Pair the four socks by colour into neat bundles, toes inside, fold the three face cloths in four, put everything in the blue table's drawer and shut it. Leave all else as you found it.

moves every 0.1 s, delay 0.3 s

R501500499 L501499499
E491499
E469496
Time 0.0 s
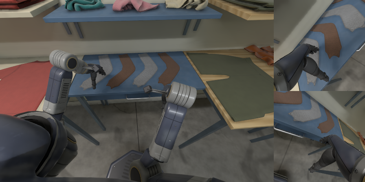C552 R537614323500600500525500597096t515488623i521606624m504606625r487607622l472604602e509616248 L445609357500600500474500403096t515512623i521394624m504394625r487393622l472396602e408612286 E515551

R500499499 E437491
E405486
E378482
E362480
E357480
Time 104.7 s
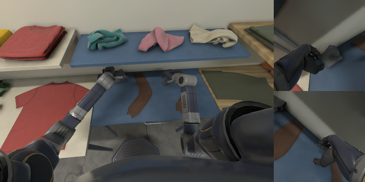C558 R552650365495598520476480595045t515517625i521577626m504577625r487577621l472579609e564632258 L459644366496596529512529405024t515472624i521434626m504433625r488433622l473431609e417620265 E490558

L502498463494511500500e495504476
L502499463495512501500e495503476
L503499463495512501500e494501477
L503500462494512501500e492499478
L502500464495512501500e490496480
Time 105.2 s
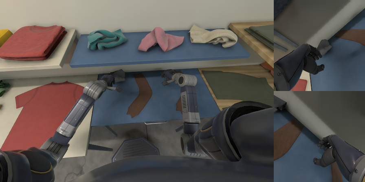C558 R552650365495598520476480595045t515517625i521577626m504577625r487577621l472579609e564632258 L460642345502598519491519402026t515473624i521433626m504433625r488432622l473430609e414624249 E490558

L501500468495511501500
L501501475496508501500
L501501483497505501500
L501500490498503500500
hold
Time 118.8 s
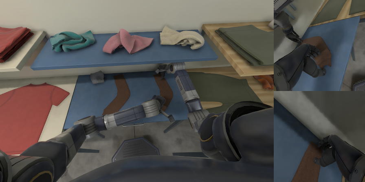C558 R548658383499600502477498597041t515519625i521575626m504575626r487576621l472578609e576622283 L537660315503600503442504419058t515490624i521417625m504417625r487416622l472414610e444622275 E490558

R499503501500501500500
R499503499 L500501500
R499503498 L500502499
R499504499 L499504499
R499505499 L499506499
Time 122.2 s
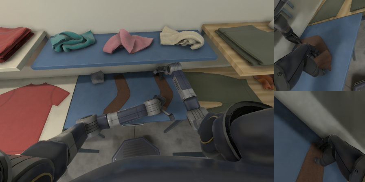C558 R547664385500600501480499598035t515521625i521571625m504571625r488573621l472573609e575622285 L539664318502600502442503419055t515490625i521420626m504421626r488420622l472418610e446622276 E490558

R501504496t500506500i500494500m500495500r500496500l500495500 L500503501t500495500i500506500m500505500r500505500l500503500
R501505495t501506500i500494500m500495500r500496500l501495500 L501504501i500506500m500506500r500505500l500504500
Rt501506500i500494500m500495500r500496500l501495500 Li500506500r500505500
R500505496t500506500i500494500m500495500r500496500l500495500 L500503500t500494500i500506500m500505500r500505500l500504500
R500505496t500507500i500494500m500495500r500496500l500495500 L501503500i500506500m500505500r500505500l500504500
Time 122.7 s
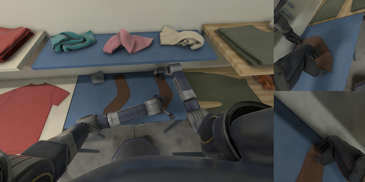C558 R547664384499600501480499598023t515526625i521564626m504564625r488567621l472566609e575623284 L539664319502600502442503419047t515489625i521427626m504428625r488428622l472422610e447621277 E490558

R501505496t500507499i500494499m500495500r500496500l500495500 L501504500t500493500i500507500m500505500r500505500l500504500
R501505495t501508499i500494500m500495500r500496500l500495500 L500504500t501493500i500507500m500505500r500505500l500504500
Rt500508499i500494500m500495500r500496500l500495500 L500504500t501492500i500507500m500505500r500505500l500505500
R500505496i500495500m500495500r500496500l500495500 L500504500t501491500i500508500m500505500r500505500l500505500
R500505495t500506500i500493498m500495500r500496500l500495500 L500503500t500491499i500508499m500505500r500505500l500505500
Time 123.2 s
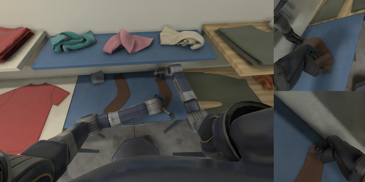C558 R547664382499600501480499598008t515533625i521555625m504556625r488561621l472558609e575624283 L540664319502600503442503419036t514487625i521435626m504435625r488435622l472428610e447621277 E490558

Rt500501499m500495500r500496500l500495500 L500504500t500491499i500509499m500506500r500505500l500506500
Rt501503499i499496499m500499500r500494500 Lt500493500i500509499m500506500r500506500l500506500
Rt502520493i498489495m500495497r500492500 L499503499t500494500m500505500r500506500l500506500
Rt504534485i497482492m501492495 L499504498t500495500i500508498m500506500r500506500l500506500
Rt506542478i497477488m501489494 Lt500494500m500505500r500506500l501506500
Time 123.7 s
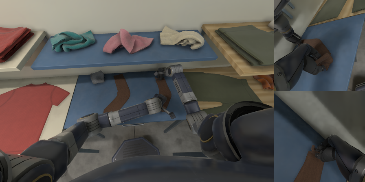C558 R547664381500600501480499598001t514535625i522551626m504551626r488555621l472550609e574624281 L541664320502600503442504419015t515474624i521445626m504443626r488443622l472437610e448621278 E490558

Lt500493500m500505500r500505500l501506500
Lt500492500m500504500l500506499
Lt500490499l500506499
Lt501485496i499508497m500504498
Lt503470488i498515493m501509495
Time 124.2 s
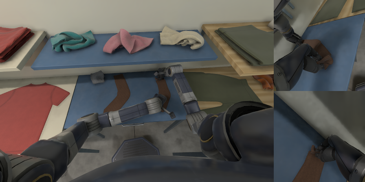C558 R547664381500600501480499598000t514537625i521551626m504552625r487548621l472549609e574624281 L541664320502600503442504419005t515470625i522451625m504450626r487451622l472445610e448621278 E490558

Lt505458479i497522489m501512493
Lt506457478i497523488m502513493
hold
hold
hold
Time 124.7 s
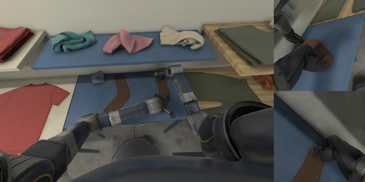C558 R547664381500600501480499598000t514538625i521551626m504552625r487547621l472549609e574624281 L540664320502600503442503419001t515467625i520450625m506451626r487453622l472451609e448621278 E490558

hold
Lt505458478
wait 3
R500501498500500500500 L500501499499500500500
R501497498502500500500 L500497499
R501490498505500501500 L500490500
R500482497508500501500 L499482500500501500500
R497476496511499502500 L497476500
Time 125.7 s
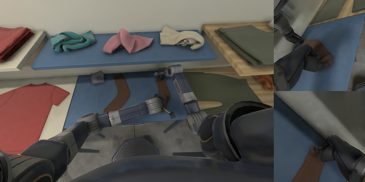C558 R547664381500600501480499598000t514538625i521551626m504552626r487547621l472549609e574624281 L541664320502600503442503419000t515467625i521450625m502453625r487453622l472451609e448621278 E490558

R494473496513499503500 L494474500499500500500
R490473497515499503500 L490473501
R486474497516498503500 L486473502
R482477496515498503500 L483476502e490496505
R480481496513499503500 L481481500e488497503
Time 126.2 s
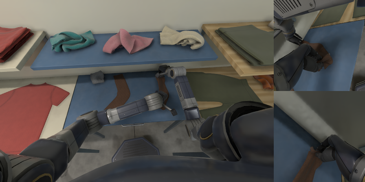C558 R547655380497599515479485597000t514538625i521551626m504552626r488547621l472549609e572628273 L540655320502600502441503419000t515466625i521450625m502453625r487453622l472451609e447619280 E490558

R480487497508499502500 L481487499
R479493498504499501500 L480492499
R478496499503499501500 L479495498
R476497498502499501500 L478497498
R474497497501499501500 L476498498
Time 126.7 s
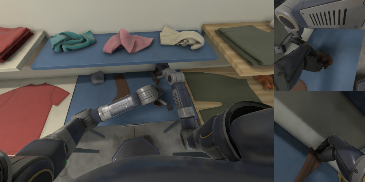C558 R537642380490591541478458588000t515539624i521552626m504552626r488547621l472549609e565631264 L530642322502600501441502419000t515466625i521450625m502453625r487453622l472451609e442618281 E490558

R473497498501499500500 L474497497
R472497498501499500500 L473498497
R472498498501499500500 L472498497501500500500e484506482
R471498498501499500500 L471498497
R470498498 L471498497
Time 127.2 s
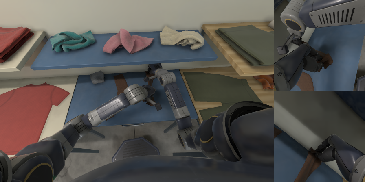C558 R524641379489589543477455586000t515539624i521552626m504552626r488547621l472549609e563632266 L518640321502600501441502419000t515466625i521450625m502453625r487453622l472451609e434622274 E490558

R471498498 L471499497
R471498498501499500500e499496515 L471499498
R471499498 L472499497
R472499498 L473500497
R473500498499500500500 L473501497e495504480
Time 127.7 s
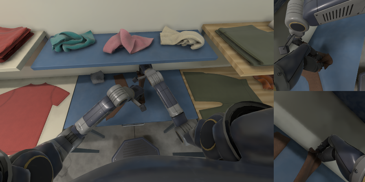C558 R508640379488589544476454586000t515539624i521552626m504552626r488547621l472549609e561631271 L502640320502600502441503419000t515466625i521450625m502453625r487453622l472451609e427626261 E490558

R474502499498500500500 L474502497
R474505500497500499500 L474506497
R475508500495500499500 L475510497
R476511500493500499500 L476512497
R477512500493500498500 L477513497e512504476
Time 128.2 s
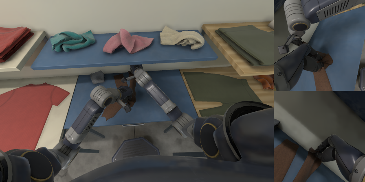C558 R492640378488589543475455586000t515539624i521552626m504552626r488547621l472549609e558628280 L487640319502600502441503419000t515466625i521450625m502453625r487453622l472451609e424629248 E490558

R477514501492499498500 L478515497
R478515501491499498500 L478516497
R480516500490500497500 L479517498
R480517500490500497500 L480518498
R481518500489500497500 L481519497
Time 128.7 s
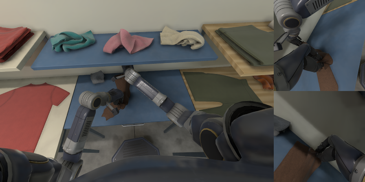C558 R479647379491595531474467591000t515539624i521552626m504552626r488547621l472549609e552623291 L474647318502600502441503419000t515466625i521450625m502453625r487453622l472451609e432632233 E490558

R483518499488500497500 L483520497
R487517496489500497500 L486518497
R491515494491500497500 L490515498e480492495
R494510495494500498500 L494510499e484494499
R497506496496500499500 L497506499
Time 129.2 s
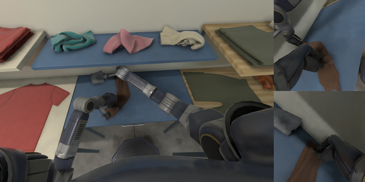C558 R469657378496599513473486595000t515539624i521551626m504552626r488547621l472549609e541615301 L464656318502600502441503419000t515466625i521450625m502453625r487453622l472451609e424629226 E490558

L499502499
hold
R501500499
hold
hold
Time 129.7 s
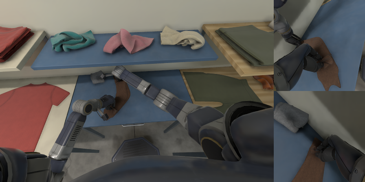C558 R465663376500600500472500596000t515539624i521551626m504552626r488547621l472549609e536612304 L460662317502600502441503419000t515466625i521450625m502453625r487453622l472451609e418627225 E490558

hold
hold
L502500499
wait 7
R501500501t506538479i497476488m500489494 L500500498t505460479i497522488m503510494r500499500l500499501e496498500
R501501502t503524489i499488495m500498497r499508501l498507501 L500500497501500500500t503475490i499507497m501497499r499491501l496490503e490495499
R500501503t501498498i500509500m500512500r499517501l498518501 L499500497t500505499i500481502m500475503r497474502l497474503e488494499
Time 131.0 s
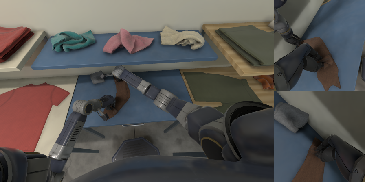C558 R465663376500600500472500596000t515539624i521551626m504552626r488547621l472549609e536612304 L460663317502600502441503419000t515466625i521450625m502453625r487453622l472451609e418627225 E490558

R500500503t500481500i499522499m501523501r499526501l500525500 L498500497t499527500i500465500m501463501r499463501l500465500e489495500
R500500502t500476501i499523499m501521501r500520500 L499500497t499534500i499469499m502470500r500470499l503472498
R500500502t500478501i498522498m501516500r501511499 L499500497t500526500i498475496m503480497r502484498
R500499502t500489500m501510500r501505499l501506499 L499499496t500509499i499488497m503484496r502494498l502494498
R500499501t500494500i500503500m500503500 L499499496i500497500m501493499l501497499
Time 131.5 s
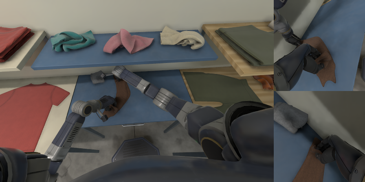C558 R465663378500600500472500596019t515531624i521564626m503566625r486568623l471569610e535611305 L459663316502600503441504419037t515478625i522426627m502425627r485423624l470421612e413624224 E490558

R500499501i501498501m500499500 L499499497t500499500m499500500e494496499
R500499502t500503500i501500501m499500500r500498500l501498500 L499500497i501503501m499505501r500499500e491494501
R500499502t501512499i500498500m500499500r500498500 L499500497e490494501
R500499502t501520497i500495500m500498499 L498500496i500501500e490495501
R500499502t502523495i500491499m500495499 L499499496e493496500
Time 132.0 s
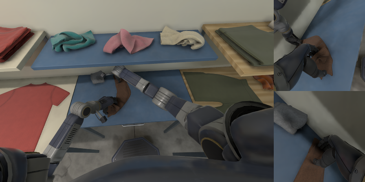C558 R464663379500600500472501596047t515515624i521578625m504577625r487576622l472578609e534610305 L458663315502600503441504419069t515494624i521411625m505409624r488413622l473411609e411623223 E490558

R500500502t501514497r500498500l500498500 L499499497
R500500502t500504500i500497500m500496500r500496500l500496500 L499499497
R500499502t499496502r500495500l500495500 L499500496
Rt499494503i500501501r500496500l500496500 L499500496
Rt499495502m500499501r500496500l500497500 L499499497
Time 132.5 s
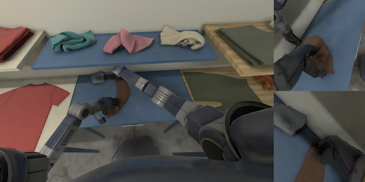C558 R464663380500600500472500596018t516538620i521570624m504572624r487574622l473575609e533609306 L457663313502600503441504419066t515494624i521413625m504413625r488412622l472410609e406620222 E490558

Rt500496501l500497500 L499499497e495496500
Rr500498500 L499500497e492494501
Rm500499500r500498500l500498500 L499500496e490493501
Rt500498501 L499500496e490494501
L499499497e494496501
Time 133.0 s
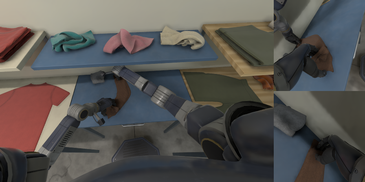C558 R464663381500600500472500596023t515532623i521571625m504570625r487567622l473569609e533608306 L456663312502600503441504419066t515494624i521413625m504413625r488412622l472410609e405619221 E490558

Ri500501500 L499499497
hold
hold
hold
hold
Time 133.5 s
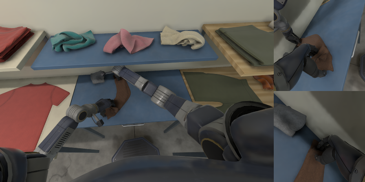C558 R464663381500600500472500596024t515530624i521571625m504569625r487565622l472567609e533608306 L455663311502600503441504419066t515494624i521413625m504413625r488412622l472410609e401616221 E490558

hold
R503500499
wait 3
L500500498
L500500497
L499499496e495495500
L498499494e491492500
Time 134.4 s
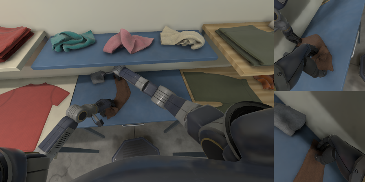C558 R464663381500600500472500596025t516530624i521571625m504569625r487565622l472567609e533609306 L455663310502600503441504419066t515494624i521413625m504413625r488412622l472410609e401616221 E490558

L497499492499500501500e489490500
Rt499499500 L495499492e489489499
L496500492
L496500491m500500501
L495500490e493491495
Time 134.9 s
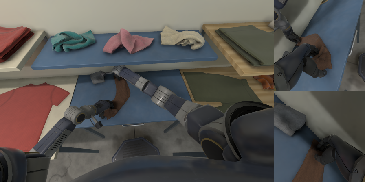C558 R464663381500600500472500596025t516530624i521571625m504569625r487565622l472567609e533609306 L453663308501600502441502419066t515494624i521412625m504413625r488412622l472410609e397612220 E490558

L495500490499500501500e489488498
L494500490m499502500e489486498
L494500490e489485497
L494500490499500500500i500502500e490486497
L494501490e491486498
